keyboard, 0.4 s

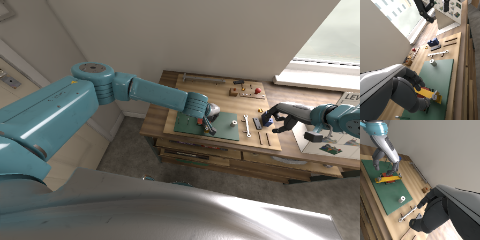R 344 390 227, 0 100 0, -18 0 98, 19, tips 15 23 124, 15 71 126, 7 43 74. L 131 476 291, 0 100 0, -72 0 -69, 28, tips 15 -25 124, 24 -68 125, 6 -69 125. Base. Camera 589, 0 84 54, 100 0 0

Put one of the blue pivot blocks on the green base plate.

B 53 0 0.0
